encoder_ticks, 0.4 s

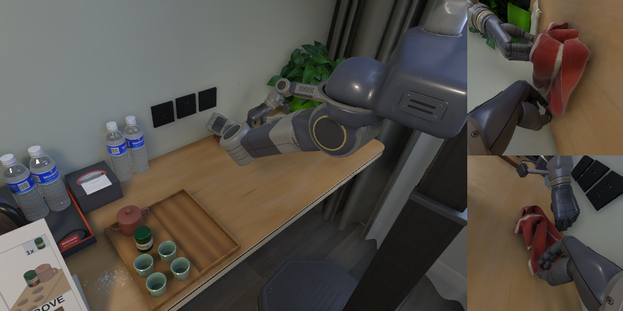R joints 36 48 -61 50 76 -60 -65, 594 -196 766, 2 2 -100, 51 86 3, 4, tips 15 34 125, 24 54 126, 7 53 126, -10 41 66, -22 39 59. L joints -4 56 -66 23 108 -25 -118, 691 -53 763, 65 -4 -76, 2 100 -3, 1, tips 14 -36 124, 15 -60 126, 6 -43 74, -10 -40 66, -22 -39 60. Torso joints 586. Base. Camera -76 690 1472, 53 -59 -61, -72 -69 4
2458,2599,1356,2618,2912,1364,1314,4,15,34,125,24,54,126,7,53,126,-10,41,66,-22,39,59,1999,2689,1292,2306,3273,1761,710,1,14,-36,124,15,-60,126,6,-43,74,-10,-40,66,-22,-39,60,586,0,0,2048

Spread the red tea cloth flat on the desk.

2456,2597,1358,2612,2916,1367,1308,0,15,42,125,24,47,124,7,47,126,-10,41,66,-21,39,59,1997,2689,1294,2299,3275,1759,707,0,15,-42,124,17,-51,125,6,-43,74,-11,-40,66,-22,-39,60,585,0,0,2048
